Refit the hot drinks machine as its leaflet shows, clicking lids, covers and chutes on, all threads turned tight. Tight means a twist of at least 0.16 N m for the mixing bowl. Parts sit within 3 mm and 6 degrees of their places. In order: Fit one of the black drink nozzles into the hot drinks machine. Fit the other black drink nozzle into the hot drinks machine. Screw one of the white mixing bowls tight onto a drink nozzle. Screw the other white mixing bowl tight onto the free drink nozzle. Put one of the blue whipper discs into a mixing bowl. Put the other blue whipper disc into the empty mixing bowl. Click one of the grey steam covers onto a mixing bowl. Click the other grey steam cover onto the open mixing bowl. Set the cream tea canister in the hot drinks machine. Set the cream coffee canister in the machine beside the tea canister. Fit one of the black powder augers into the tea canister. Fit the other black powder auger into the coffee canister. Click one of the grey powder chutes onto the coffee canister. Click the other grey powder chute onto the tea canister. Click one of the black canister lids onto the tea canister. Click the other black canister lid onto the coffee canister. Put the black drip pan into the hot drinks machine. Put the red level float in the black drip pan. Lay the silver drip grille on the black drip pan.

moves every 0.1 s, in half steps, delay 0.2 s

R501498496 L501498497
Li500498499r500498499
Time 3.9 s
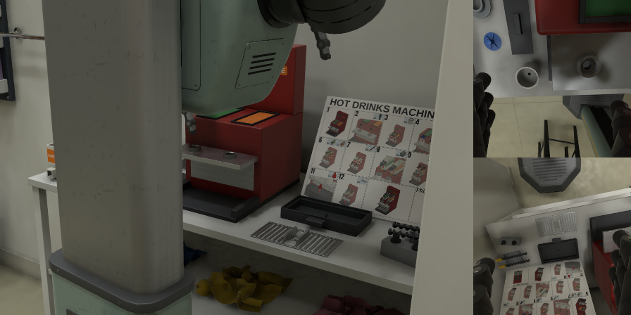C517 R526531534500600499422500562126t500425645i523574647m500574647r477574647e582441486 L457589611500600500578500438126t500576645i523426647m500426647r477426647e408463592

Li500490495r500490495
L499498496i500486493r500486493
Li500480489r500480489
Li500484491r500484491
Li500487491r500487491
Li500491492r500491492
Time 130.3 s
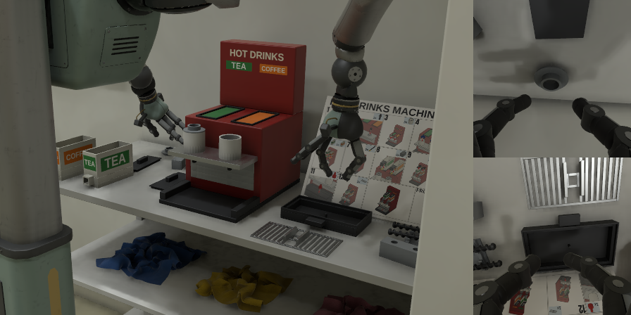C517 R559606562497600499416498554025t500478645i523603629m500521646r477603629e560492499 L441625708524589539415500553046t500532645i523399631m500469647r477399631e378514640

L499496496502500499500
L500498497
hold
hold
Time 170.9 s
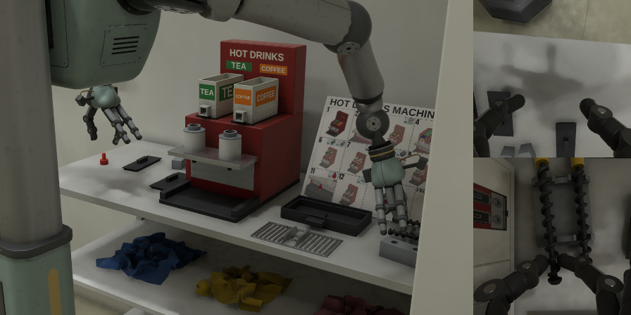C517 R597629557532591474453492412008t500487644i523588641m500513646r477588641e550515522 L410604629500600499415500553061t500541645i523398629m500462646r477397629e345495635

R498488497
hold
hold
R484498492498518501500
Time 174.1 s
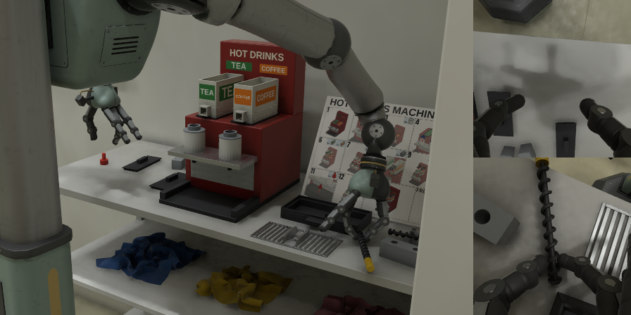C517 R571636542482589457402486512008t500487644i523587641m500513646r477587641e541527531 L410604629500600499415500553061t500541645i523398629m500462646r477397629e345496635

R496506495500502500500
R496506495
R496496495
hold
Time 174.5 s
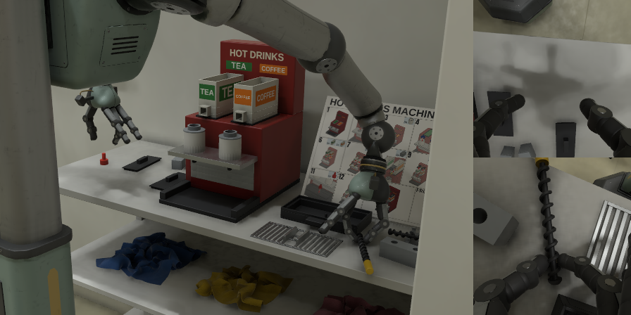C517 R571637542482589457402486513008t500487644i523587641m500513646r477587641e538530533 L409604629500600499415501553061t500541645i523398629m500462646r477397629e345495635

R499498496
hold
hold
hold
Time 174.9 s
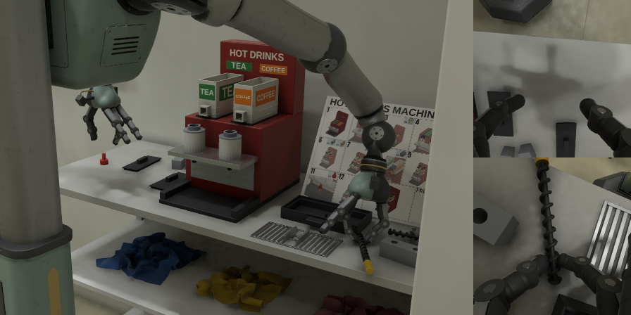C517 R571637542482589457402486513008t500487644i523587641m500513646r477587641e539529533 L410604629500600499415500553061t500541645i523398629m500462646r477397629e346496635

Rt500515493m500474487
R496498495t500500499m500499500
Rt500499500m500501500
hold
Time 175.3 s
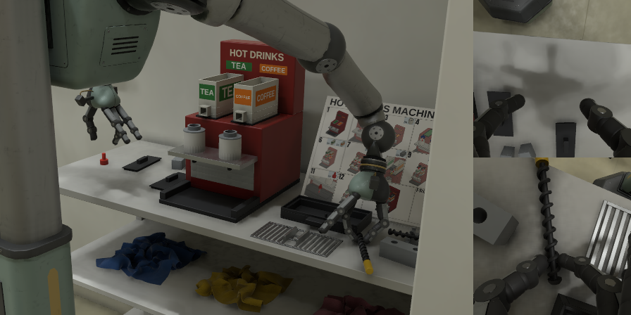C517 R570637542482589457402486513009t500487644i523587641m500513646r477587641e539529533 L410604629500600499415501553061t500541645i523398629m500462646r477397629e345495635

Rt500499500m500499499
Rm500499499
Rt500494500i500501499m500503499r500501499
Rt500491501i500508494m500505500r500508494
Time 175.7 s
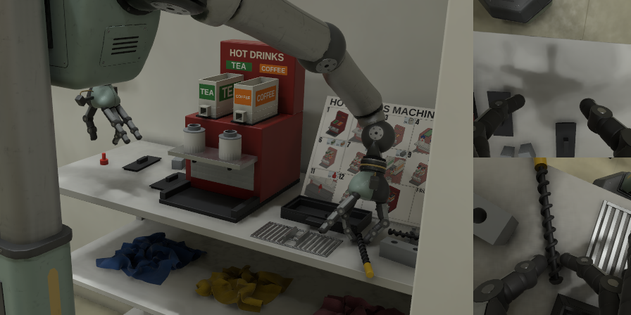C517 R570637542482589457402486513013t500485644i523587641m500516647r477587641e539529533 L410604629500600499415501553061t500541645i523398629m500462646r477397629e345495635

Rt500490501i500509494m500506500r500509494
Rt500490501i500511492m500503500r500511492
Rt500491501i500510492m500501500r500510492
Rt500492502
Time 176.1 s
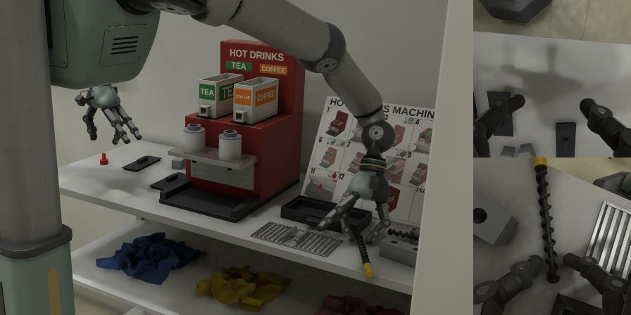C517 R570637542482589457402486513023t500480644i523594637m500521647r477594637e539529533 L410604629500600499415501553061t500541645i523398629m500462646r477397629e345495635

Rt500493502
hold
R497494492t500494502i500501499r500501499
R496470488504500499500i500501499r500501499
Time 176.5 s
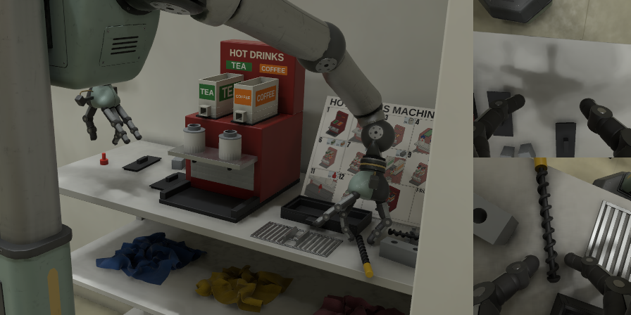C517 R570637543482589457402486513027t500476644i523601630m500521646r477601630e539529533 L409604629500600499415501553061t500541645i523398629m500462646r477397629e345495635

R497450482509500498500t500499500m500498499
R496452475519502496500t500507498i500498502m500492498r500498502
R493470465527502492500t500503499i500501500m500501500r500501500
R495478464530500493500t500503499m500499500
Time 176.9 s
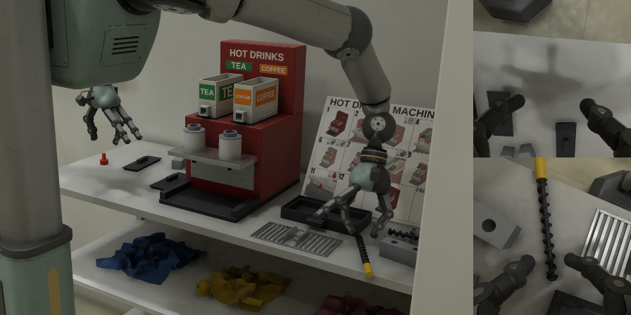C517 R570631541483591462402487512031t500472645i523602629m500520646r477602629e549521522 L410604630500600499415501553061t500541645i523398629m500462646r477397629e346496635

R493480460533500490500t500501500m500504501
R491480452540502490500
R490480440548502487500
R488484424550500487500
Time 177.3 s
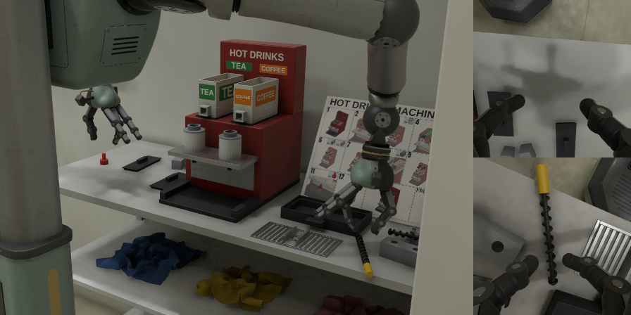C517 R569626533490598484401491510026t500476644i523602630m500519646r477602630e560512492 L410604629500600499415500553061t500541645i523398629m500462646r477397629e345495635

R485490406550500487500
R484496396543502487500
R484500392528502491500
R487512417516500495500
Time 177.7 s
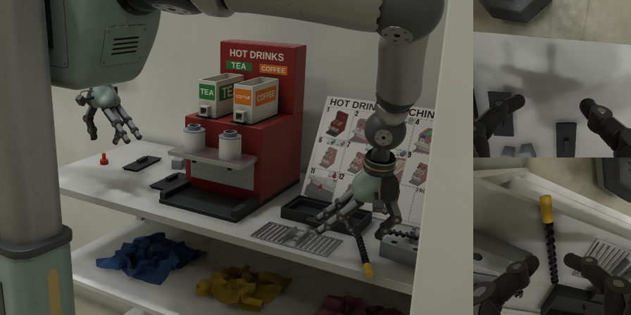C517 R567623516500598520400498509027t500476644i523602630m500521646r477602630e554506450 L410603629500600499415500553061t500541645i523398629m500462646r477397629e345496635

R494528459
R499530488
R497516500
hold
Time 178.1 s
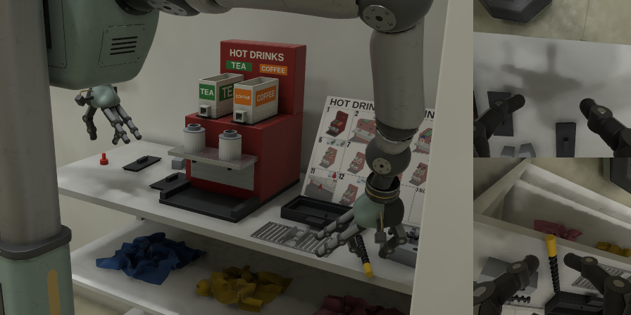C517 R566627502503595530400500510027t500476644i523602630m500521646r477602630e545501434 L410604629500600499415500553061t500541645i523398629m500462646r477397629e346496635

hold
hold
R500512503
R502526509500498500500
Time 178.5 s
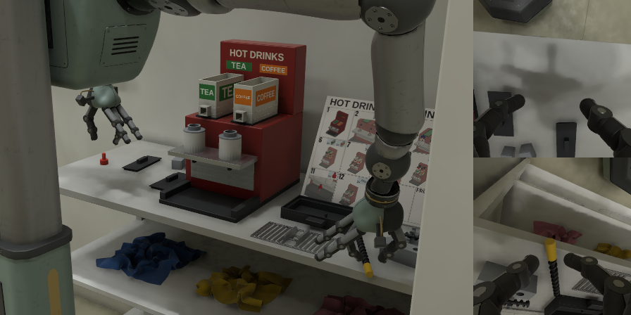C517 R565628502503595530400500510027t500476644i523602630m500521646r477602630e546501435 L410604629500600499415500553061t500541645i523398629m500462646r477397629e346496635

R500532513
R500532510
R499530508
R498524507500500500500
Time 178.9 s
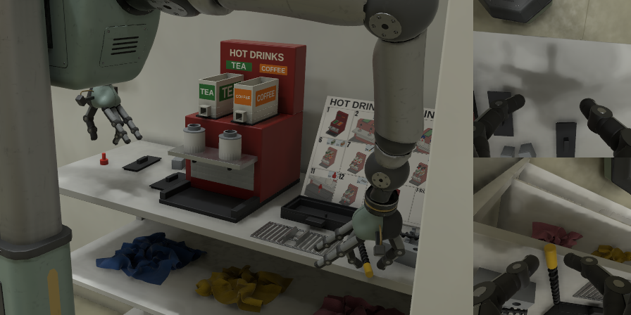C517 R566634504503595530400500509027t500476644i523602630m500521646r477602630e548504438 L410604629500600499415500553061t500541645i523398629m500462646r477397629e346496635

R498514504
hold
Rt500502501m500498501
Rt500503501m500496500
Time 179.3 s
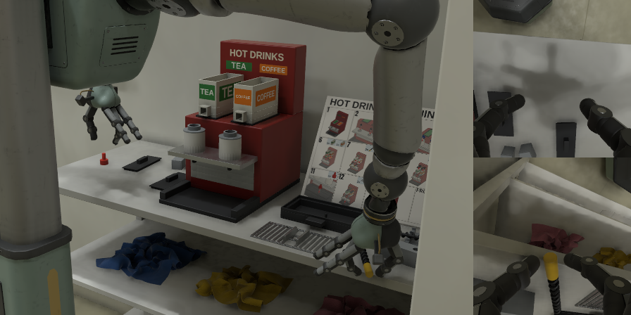C517 R566638505503595530400500509026t500477644i523602630m500521646r477602630e550507442 L410604629500600499415500553061t500541645i523398629m500462646r477397629e346495635

hold
Rt500504501m500495500
Rt500504500m500495500
Rt500504500
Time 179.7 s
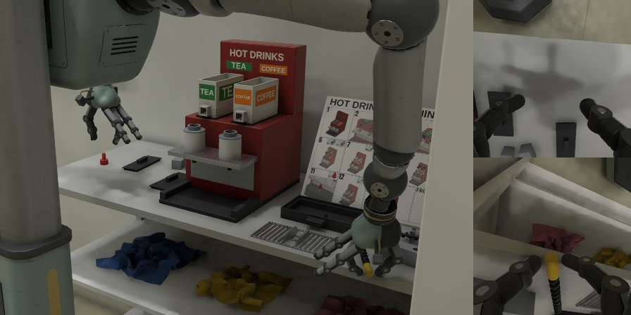C517 R566638505503595530400501509021t500479644i523602630m500518646r477602630e550507442 L410604629500600499415500553061t500541645i523398629m500462646r477397629e346496635

Rt500504500m500495500
Rt500504500m500495500
Rt500505498m500489496
Rt500518492i500498502m500471483r500498502
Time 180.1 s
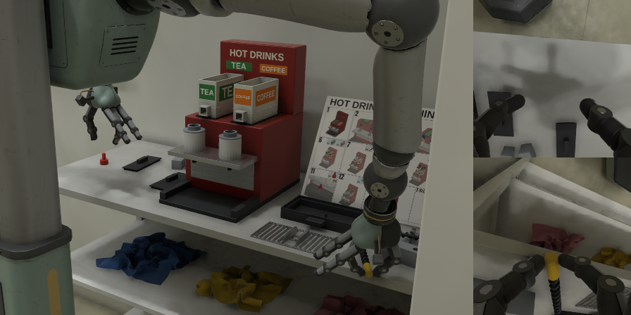C517 R566638505503595530400500509013t500483644i523602630m500514647r477602630e550507442 L410604629500600499415500553061t500541645i523398629m500462646r477397629e346496635

Rt500529483i500495504m500457467r500495504
Rt500531481i500492507m500455464r500492507
Rt500532481i500493506m500455465r500493506
Ri500494505r500494505
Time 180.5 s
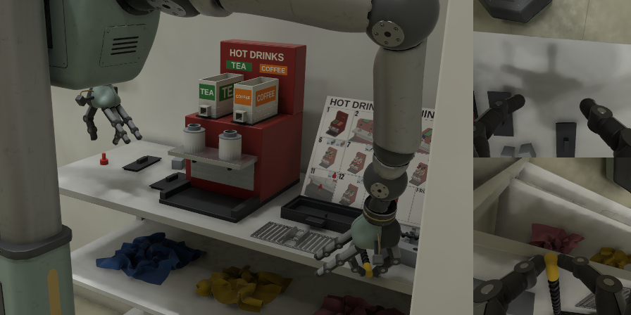C517 R566639505503595530400500509009t500485643i523597634m500511646r477597634e550507443 L410604629500600499415500553061t500541645i523398629m500462646r477397629e346496635

Ri500494504r500494504
hold
hold
Ri500496503r500496503
Ri500495503r500495503
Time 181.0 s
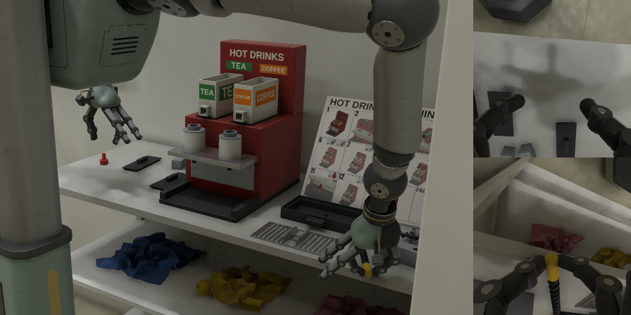C517 R566639505503595530400500509008t500485643i523589640m500512646r477589640e550507443 L410604629500600499415500553061t500541645i523398629m500462646r477397629e346496635

R498500501
Ri500499500r500499500
Rt500530482i500499500r500499500
Ri500498501r500498501
Ri500496502r500496502
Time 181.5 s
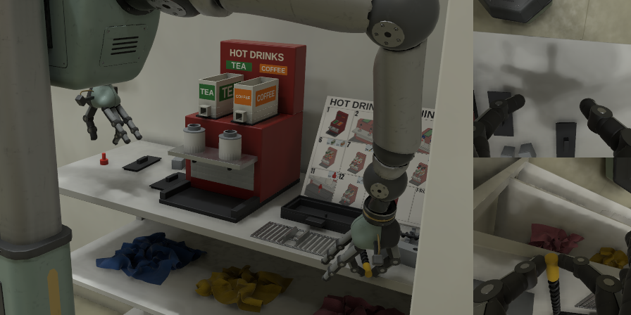C517 R566639505503595530400500509008t500486643i523585642m500512646r477585642e550507443 L410604629500600499415500553061t500541645i523398629m500462646r477397629e346495635

R498494501
R498470501
R495442504i500497501r500497501
R485420514500502500500
R475408526500504500500
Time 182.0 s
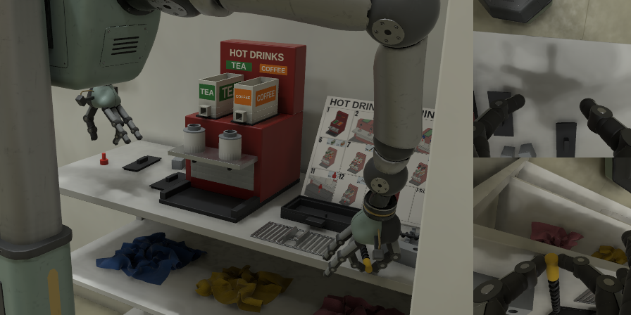C517 R566635506502595530400500509008t500486643i523581644m500512646r477581644e550506442 L410604629500600499415500553061t500541645i523398629m500462646r477397629e346496635

R466400538498506501500i500498501r500498501
R459394546498508501500
R459390549498508501500
R459392549498508501500
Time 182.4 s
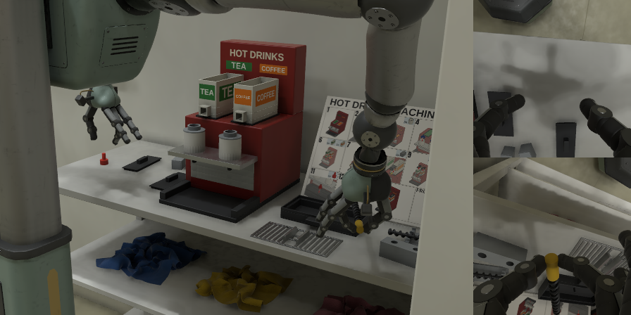C517 R560614513503596529401500513008t500486643i523578645m500512646r477578645e545500434 L410604629500600499415500553061t500541645i523398629m500462646r477397629e346496635

R461394547498508501500
R459392549498508501500
R458392547498508501500
R458392547498508501500
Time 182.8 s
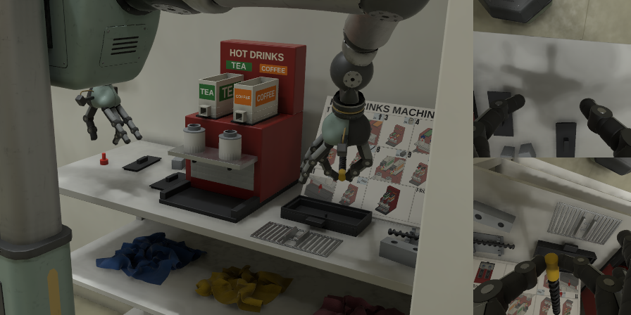C517 R552590524505596528402500519008t500486643i523578645m500512646r477578645e545497433 L410604629500600499415500553061t500541645i523398629m500462646r477397629e346496635

R459394549498508501500
R461398547498506501500
R469420536498504501500
R477448522498504501500
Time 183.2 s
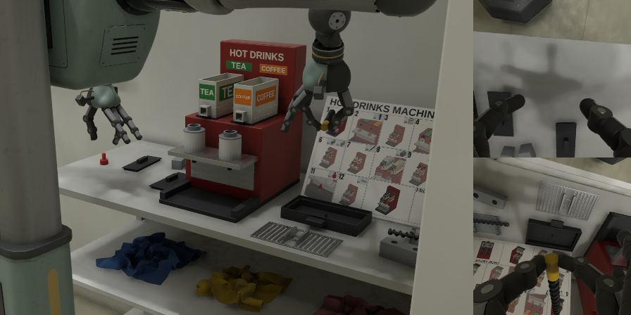C517 R543567535507596528403500525008t500486643i523577645m500512646r477577645e551497442 L410604629500600499415500553061t500541645i523398629m500462646r477397629e346496635

R482462516e509450531
R485462516500502500500e506446525
R485460516500504500500e506456528
R477452522498504501500e507454540
